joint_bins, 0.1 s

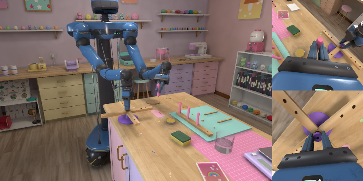R joints -17 54 47 0 -102 -42, 686 -33 94, 0 0 -100, -85 52 0, 29. L joints 8 37 82 43 -81 135, 749 161 207, 59 -59 -55, -71 -71 0, 12. Torso joints 587. Base. Camera 1737 -383 594, -88 35 -33, 37 93 -1

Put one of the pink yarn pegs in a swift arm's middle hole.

128 127 131 130 127 173 0 128 128 128 128 128 128 1 128 128 128 128
